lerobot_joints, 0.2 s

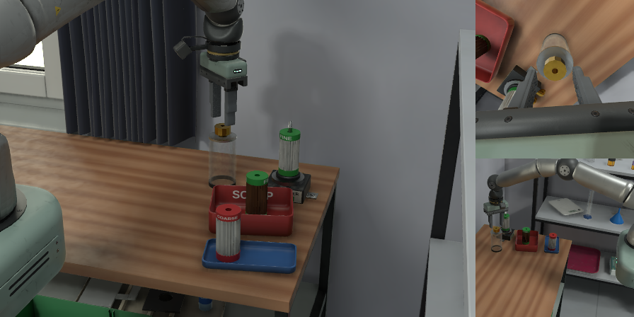R joints 10 72 6 47 -6 62 -143, 741 -97 855, 0 0 -100, 68 73 0, 47. Torso joints 579. Base. Camera -535 -497 1336, 88 25 -40, 28 -96 2
{"j1.pos": 10.0, "j2.pos": 71.6, "j3.pos": 5.6, "j4.pos": 46.6, "j5.pos": -6.0, "j6.pos": 62.1, "j7.pos": -142.7, "grip.pos": 42, "t1.pos": 578.6, "forward.pos": 0.0, "left.pos": 0.0, "turn_left.pos": 0.0}

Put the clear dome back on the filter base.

{"j1.pos": 10.0, "j2.pos": 73.3, "j3.pos": 5.6, "j4.pos": 45.9, "j5.pos": -6.2, "j6.pos": 61.0, "j7.pos": -142.7, "grip.pos": 41, "t1.pos": 578.6, "forward.pos": -0.1, "left.pos": 0.0, "turn_left.pos": 0.0}
